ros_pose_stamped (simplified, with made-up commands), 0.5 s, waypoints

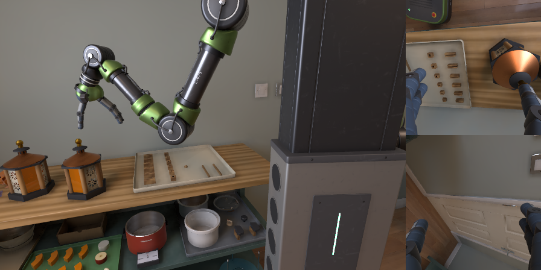R 476 -258 247, 84 -8 -54, 53 -5 84, 126, tips 0 -75 146, 12 74 147, -12 74 147. L 211 681 310, 17 -9 -98, -9 99 -11, 126, tips 0 75 146, 12 -74 146, -12 -74 146. Base. Camera -594 288 487, 96 1 -29, 0 -100 -3
right_pose: {position: {x: 0.4759, y: -0.2579, z: 0.2471}, orientation: {x: 0.649, y: 0.588, z: 0.324, w: 0.357}}
right_gripper: {position: 0.1261}
right_thumb: {thumb_x: 0.0000, thumb_y: -0.0749, thumb_z: 0.1456}
right_index: {index_x: 0.0115, index_y: 0.0737, index_z: 0.1467}
right_middle: {middle_x: -0.0115, middle_y: 0.0737, middle_z: 0.1467}
left_pose: {position: {x: 0.2109, y: 0.6808, z: 0.3097}, orientation: {x: -0.050, y: 0.994, z: -0.051, w: 0.083}}
left_gripper: {position: 0.1261}
left_thumb: {thumb_x: 0.0000, thumb_y: 0.0751, thumb_z: 0.1458}
left_index: {index_x: 0.0115, index_y: -0.0738, index_z: 0.1463}
left_middle: {middle_x: -0.0115, middle_y: -0.0736, middle_z: 0.1464}
base: {forward: 0.0000, left: 0.0000, turn_left: 0.000}

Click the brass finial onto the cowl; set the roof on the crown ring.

finished: true
